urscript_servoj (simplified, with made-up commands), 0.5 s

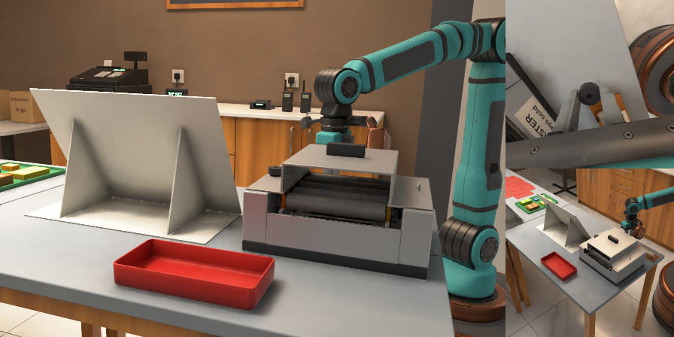R joints 13 -3 112 0 72 -121, 592 -126 41, 0 0 -100, -95 -30 0, 28. Camera 1440 533 296, -66 -73 -21, -75 67 3
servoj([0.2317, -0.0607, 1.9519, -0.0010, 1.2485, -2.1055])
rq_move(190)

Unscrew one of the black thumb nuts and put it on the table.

servoj([0.2345, -0.0416, 2.0160, -0.0024, 1.1631, -2.1065])
rq_move(255)
